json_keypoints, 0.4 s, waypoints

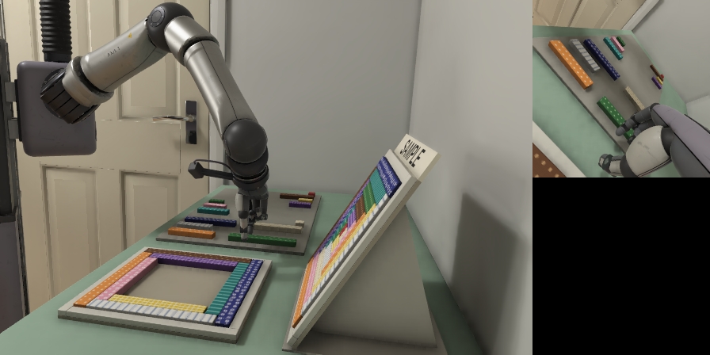R 343 -481 49, -4 -4 -100, 63 78 -6, 18, tips 13 17 104, 13 61 105, 5 36 62, -8 34 55. Base. Camera 18 -1165 302, 46 87 -19, 89 -46 3
{"arm": {"points": [347.2, -475.7, 169.1, 330.5, -496.0, 50.5, 354.6, -466.1, 48.2], "thumb": [12.6, 17.5, 104.5], "index": [12.7, 61.0, 105.1], "middle": [5.0, 36.1, 61.9], "ring": [-8.1, 33.8, 55.2]}, "base": [0.0, 0.0, 0.000]}

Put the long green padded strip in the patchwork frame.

{"arm": {"points": [394.8, -443.9, 163.9, 382.2, -458.9, 44.0, 406.1, -429.3, 43.8], "thumb": [12.8, 18.1, 104.5], "index": [12.5, 60.5, 104.9], "middle": [4.9, 36.2, 61.3], "ring": [-8.1, 34.0, 55.1]}}
